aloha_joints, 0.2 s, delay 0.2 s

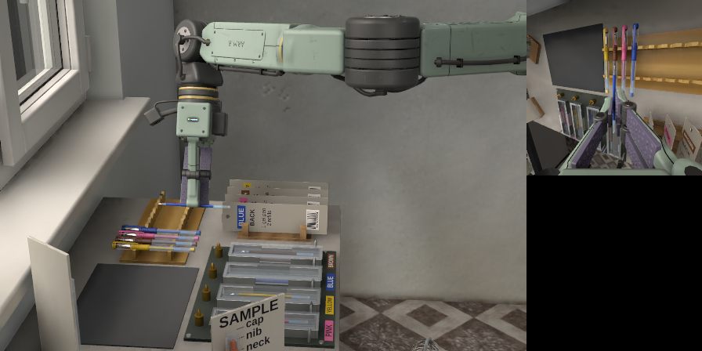R joints -52 96 99 87 100 98 -46, 773 187 88, -7 39 -92, 19 -90 -39, 3. Torso joints 574. Base. Camera 314 1297 633, 27 -88 -39, -96 -30 0
[-0.905, 1.669, 1.731, 1.511, 1.750, 1.702, -0.798, 0.02, 0.574, 0.000, 0.000, 0.000]

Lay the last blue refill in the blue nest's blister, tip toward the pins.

[-1.298, 1.608, 1.613, 1.825, 1.653, 1.620, -0.731, 0.00, 0.574, 0.000, 0.000, 0.000]
